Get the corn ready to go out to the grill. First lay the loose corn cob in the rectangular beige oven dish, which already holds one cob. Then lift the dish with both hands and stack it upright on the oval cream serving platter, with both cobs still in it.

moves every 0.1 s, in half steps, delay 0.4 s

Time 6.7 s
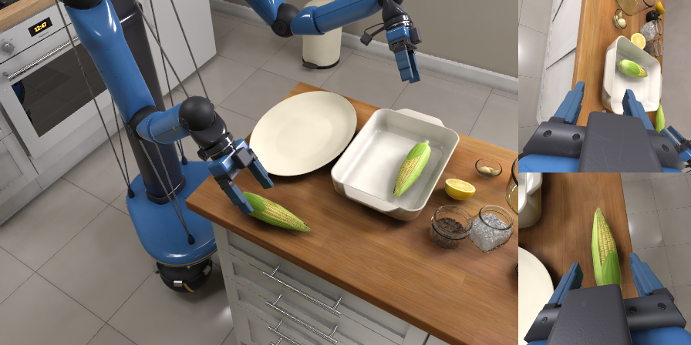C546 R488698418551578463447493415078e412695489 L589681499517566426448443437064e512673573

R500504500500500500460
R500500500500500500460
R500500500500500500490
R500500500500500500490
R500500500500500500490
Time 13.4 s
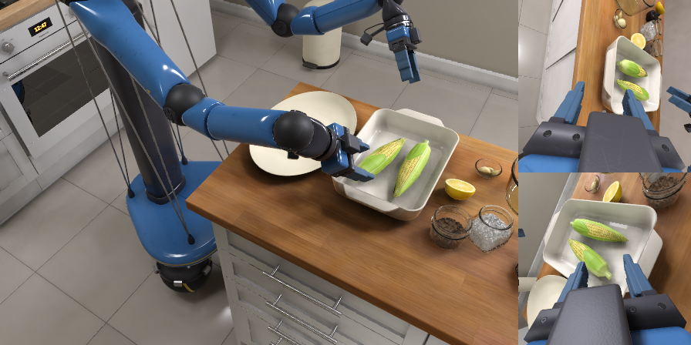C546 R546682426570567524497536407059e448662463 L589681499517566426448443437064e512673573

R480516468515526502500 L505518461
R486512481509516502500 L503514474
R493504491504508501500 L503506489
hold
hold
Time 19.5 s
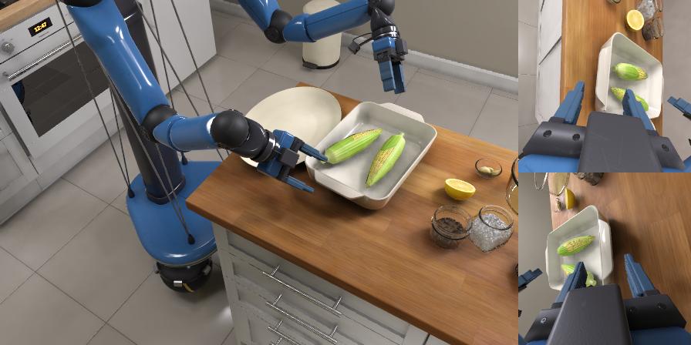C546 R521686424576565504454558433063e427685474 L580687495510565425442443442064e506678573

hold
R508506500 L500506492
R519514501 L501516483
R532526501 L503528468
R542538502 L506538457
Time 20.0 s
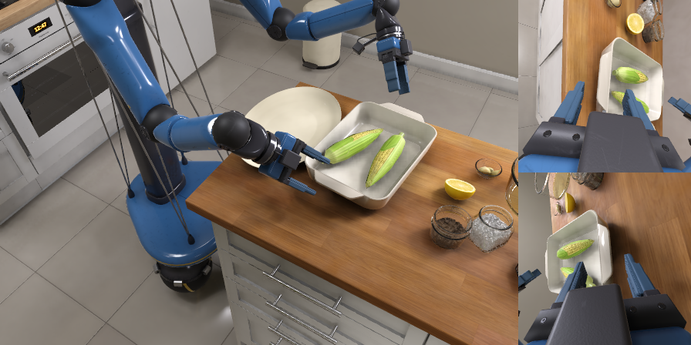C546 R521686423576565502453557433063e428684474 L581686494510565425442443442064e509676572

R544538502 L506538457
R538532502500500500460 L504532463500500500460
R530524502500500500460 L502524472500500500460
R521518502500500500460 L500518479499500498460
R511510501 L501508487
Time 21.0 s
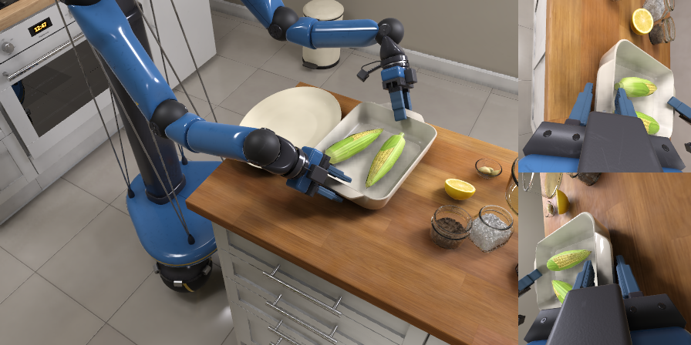C546 R535699424576565503453557433031e433681474 L583699480510565425442443442031e510672566

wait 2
R500488500 L498488501
R500476500 L500476500
R500458500 L500458500
R497440505 L497440503
R483422513 L483424513
R471420521 L469420523499498498500
R453438532498498499500 L448438538
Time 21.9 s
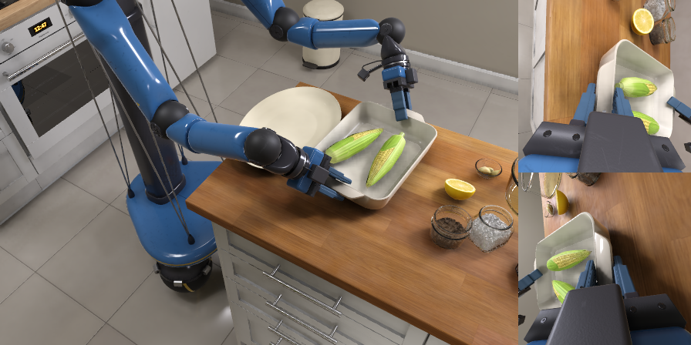C546 R536698423575566503453557433030e434681474 L583698480509566425442442442030e510672566

R439464542498496499500 L431464549499496498500
R432482546498496499500 L422482556499496498500
R428490548498496499500 L422488556499496498500
R427492550498496499500 L420494556499496498500
R429492549498496499500 L421494558499496498500
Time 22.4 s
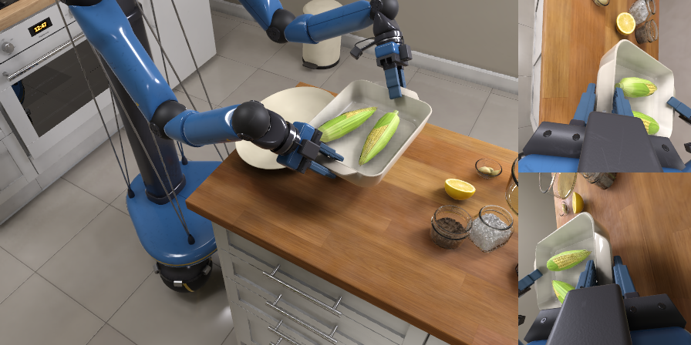C546 R529683428575566504453557433030e433681473 L576683486511566425443442441030e508674567

R429492549499494498500 L421494558499496498500
R429494549 L420494556500496500500
R429494549500496500500 L420494556500496500500
R431494549499494498500 L422494556
R439498542498496499500 L431498549499498498500
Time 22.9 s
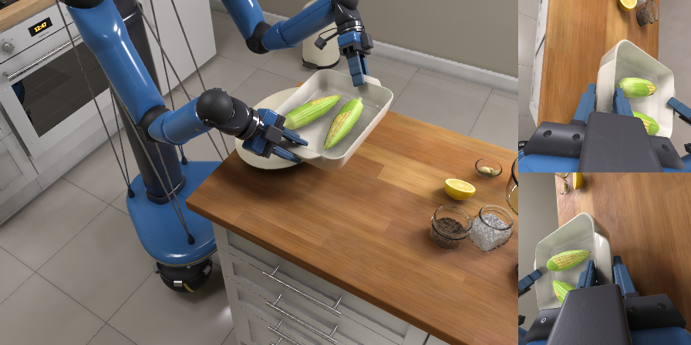C546 R511683441575565507456557431030e422690482 L555683500514565426446443439030e492688577

R452502535498496499500 L445502541499498498500
R467508524 L464508527
R482512511 L481512514
R493506504 L491506507
hold
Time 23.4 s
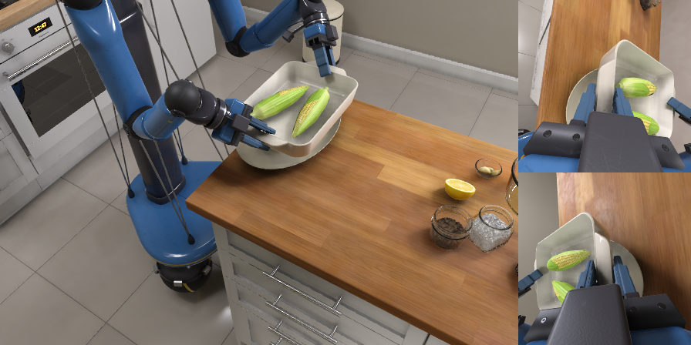C546 R494684453575565510459558429030e410696492 L536684514517565426448443437030e475697587

hold
hold
hold
hold
R495492504 L495492504
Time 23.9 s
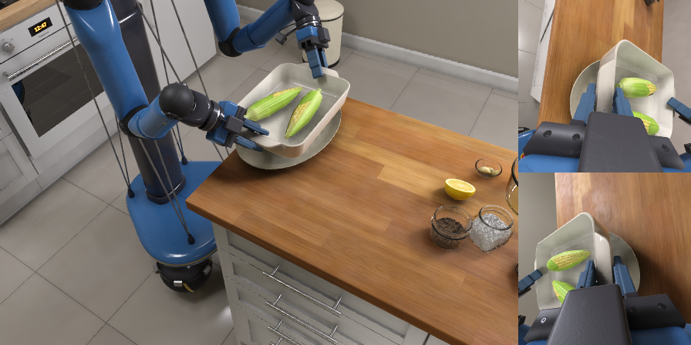C546 R491687455575565510460558429030e405698496 L533687516518565426448443437030e469699591

R493490504 L491490505
hold
R495492504
hold
hold
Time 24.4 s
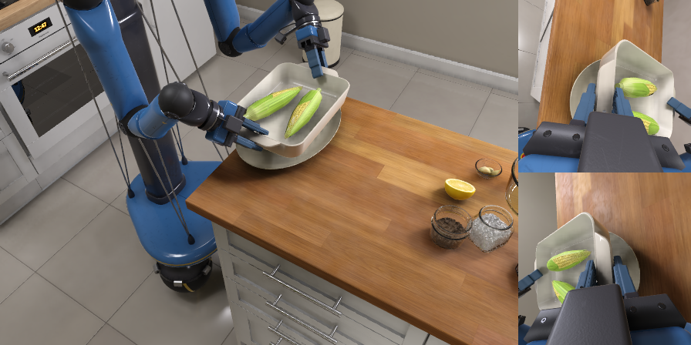C546 R491686455575565510460558429030e405698496 L533686516518565426448443437030e469699591

R497502503 L495502504
R495508504 L495510504
R493512504 L495512504
R495510504 L495508504502502499500
R495508504 L495508504
R497512503498500501534 L494514502500502500534
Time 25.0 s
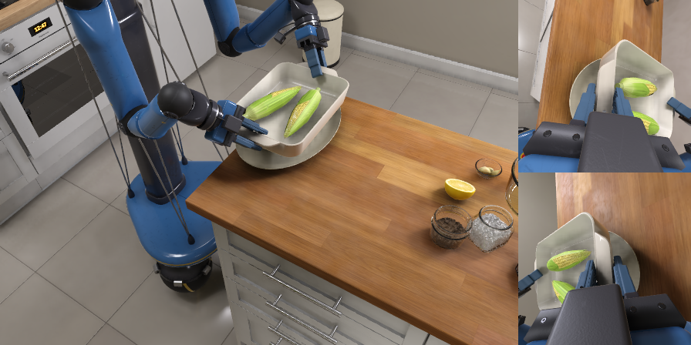C546 R490687455575565510460558429030e405698496 L532687516518565426448443437030e468699592

R497508503
L495498504
hold
hold
hold
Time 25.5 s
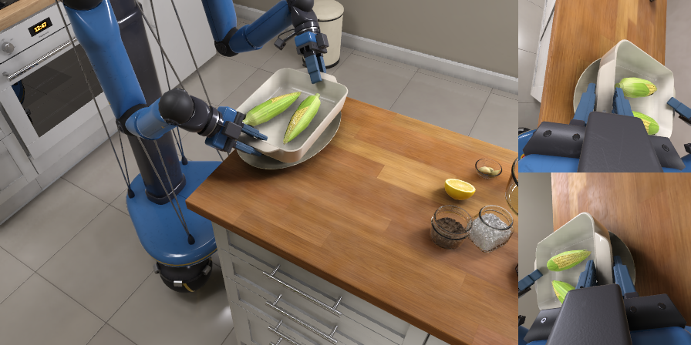C546 R490691455575565510460558429030e403699499 L532691516518565426448443437030e465699593

hold
L500502500
hold
hold
hold
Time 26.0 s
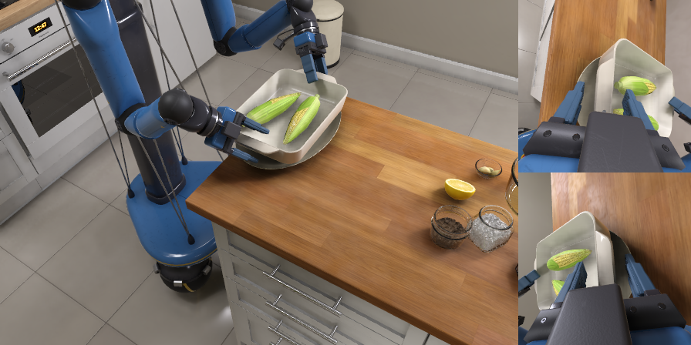C546 R489691455575565510460557428064e402699499 L531691517517565426447443437064e465699593

hold
hold
R502500499 L504500499
hold
R502500499 L502500499
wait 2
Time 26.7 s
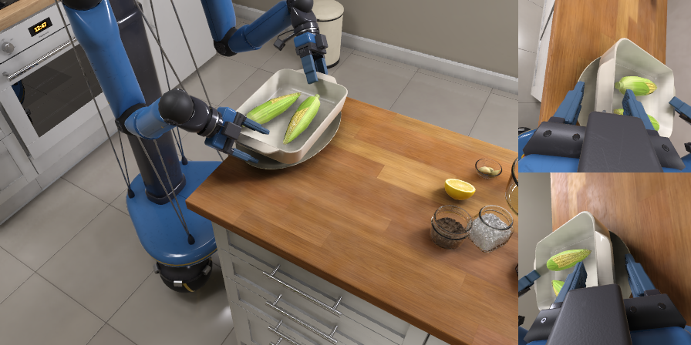C546 R490692455575565510460557429064e403699499 L531692516517565426447443437064e465699593

R491492498 L498492507
R480484497 L495484518
R470474496 L492474529
R459464495 L491464540
R448454494 L487454549
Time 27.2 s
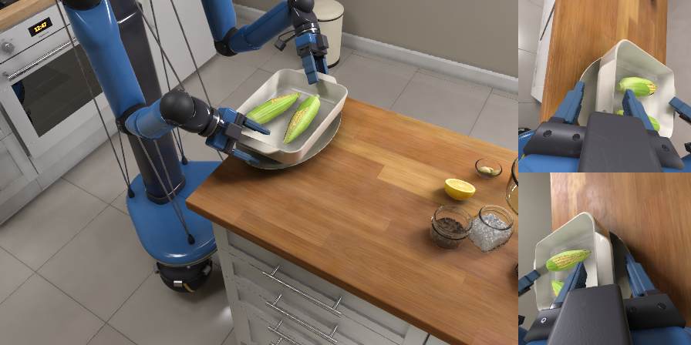C546 R490692455575565510460557428064e403699499 L532692516517565426447443437064e466699593

R441450492 L487448556
R446452493499500498500 L488452553
R457458494499502496500 L490460545
R469470494498502494500 L493470533
R480480497498502494500 L496480522
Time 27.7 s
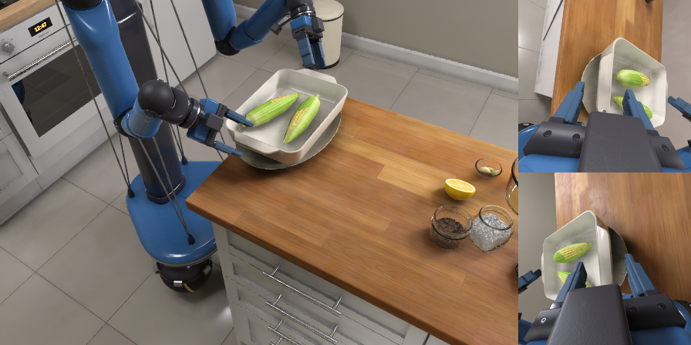C546 R479682454575565510460557428064e402699497 L529682527517565426447443437064e466699594

R489490499501502496500
L499498502
R500500500500500500500
hold
hold
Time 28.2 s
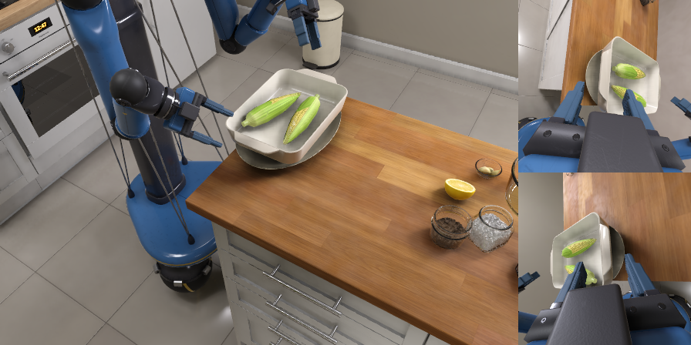C546 R470674452578562507461558428064e401698494 L527674536517565426447443437064e470699595

hold
hold
hold
hold
hold
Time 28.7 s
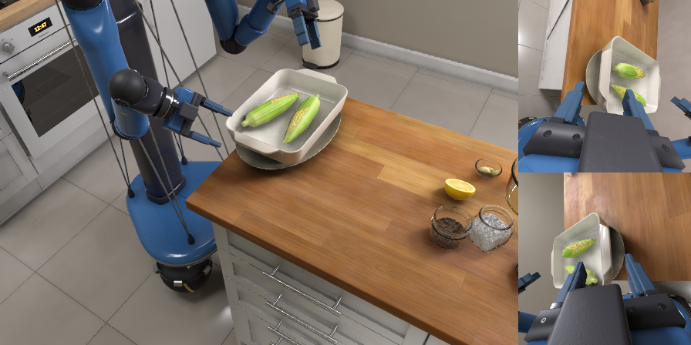C546 R469674452578562507461558429064e400698494 L527674537517565426447443437064e470699595

hold
hold
hold
hold
hold
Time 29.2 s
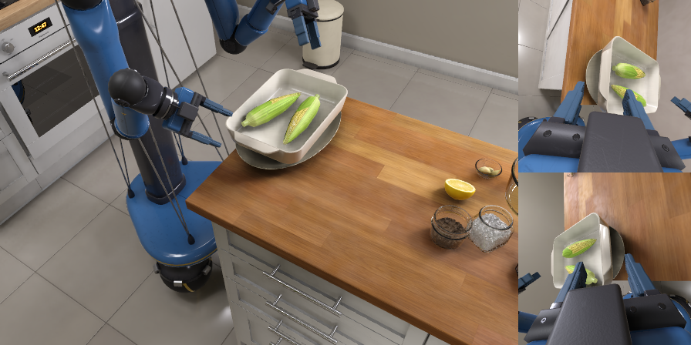C546 R469674452578562507461558429064e400698494 L527674537517565426447443437064e470699595

done
